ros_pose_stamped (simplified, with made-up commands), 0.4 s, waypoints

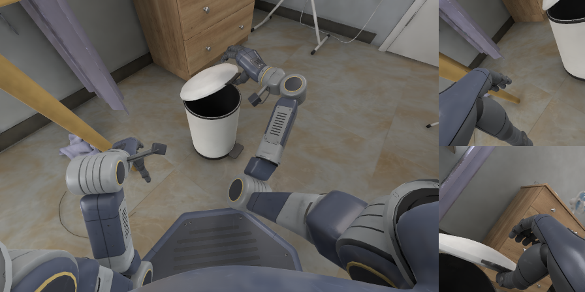R 638 -102 498, 62 43 -65, 54 37 76, 63, tips 14 7 124, 21 85 126, 4 85 125, -12 86 122, -27 88 109. L 374 194 391, 8 -4 -100, -95 -30 -6, 96, tips 15 12 123, 21 -106 124, 4 -106 125, -13 -107 122, -28 -104 102. Camera 101 -8 869, 53 -6 -84, -11 -99 0
right_pose: {position: {x: 0.6381, y: -0.1021, z: 0.4982}, orientation: {x: 0.422, y: 0.806, z: 0.370, w: 0.190}}
right_gripper: {position: 0.0632}
right_thumb: {thumb_x: 0.0144, thumb_y: 0.0069, thumb_z: 0.1242}
right_index: {index_x: 0.0209, index_y: 0.0849, index_z: 0.1257}
right_middle: {middle_x: 0.0041, middle_y: 0.0853, middle_z: 0.1254}
right_ring: {ring_x: -0.0124, ring_y: 0.0859, ring_z: 0.1217}
right_little: {little_x: -0.0273, little_y: 0.0878, little_z: 0.1092}
left_pose: {position: {x: 0.3738, y: 0.1945, z: 0.3906}, orientation: {x: -0.806, y: 0.590, z: -0.045, w: 0.006}}
left_gripper: {position: 0.0960}
left_thumb: {thumb_x: 0.0150, thumb_y: 0.0120, thumb_z: 0.1231}
left_index: {index_x: 0.0211, index_y: -0.1056, index_z: 0.1242}
left_middle: {middle_x: 0.0040, middle_y: -0.1062, middle_z: 0.1253}
left_ring: {ring_x: -0.0126, ring_y: -0.1069, ring_z: 0.1215}
left_little: {little_x: -0.0282, little_y: -0.1044, little_z: 0.1022}

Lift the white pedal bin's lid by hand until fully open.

right_pose: {position: {x: 0.6796, y: -0.0543, z: 0.5660}, orientation: {x: 0.415, y: 0.812, z: 0.367, w: 0.186}}
right_gripper: {position: 0.0586}
right_thumb: {thumb_x: 0.0156, thumb_y: 0.0117, thumb_z: 0.1251}
right_index: {index_x: 0.0210, index_y: 0.0856, index_z: 0.1256}
right_middle: {middle_x: 0.0041, middle_y: 0.0852, middle_z: 0.1254}
right_ring: {ring_x: -0.0125, ring_y: 0.0864, ring_z: 0.1217}
left_pose: {position: {x: 0.3738, y: 0.1947, z: 0.3905}, orientation: {x: -0.806, y: 0.590, z: -0.045, w: 0.006}}
